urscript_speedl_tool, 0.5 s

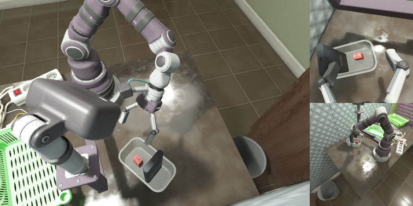R -49 458 202, -40 78 -49, -76 1 64, 76. Camera 1363, 0 85 53, 100 0 0

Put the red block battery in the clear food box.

speedl(in_tool([0.019, 0.012, -0.026, -0.01, 0.00, 0.00]), a=5)
rq_move(0)
